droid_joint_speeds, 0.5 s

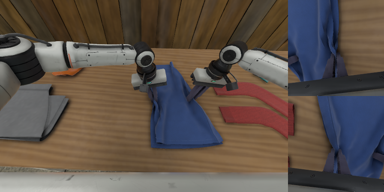R joints 63 50 -72 95 82 -81 40, 476 -224 778, 0 21 -98, -3 98 21, 10. L joints 84 10 -100 80 89 -66 72, 473 -48 775, 1 -20 -98, -3 98 -20, 6. Torso joints 307. Base. Head 0 55. Camera 142 0 1266, 58 0 -81, 0 -100 0

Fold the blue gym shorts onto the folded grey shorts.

[0.07, 0.03, 0.05, 0.10, 0.02, -0.09, 0.06, 0.95, 0.09, 0.05, 0.05, 0.12, -0.01, -0.05, 0.07, 0.95, 0.001, 0.000, 0.000, 0.000, 0.00, 0.00]
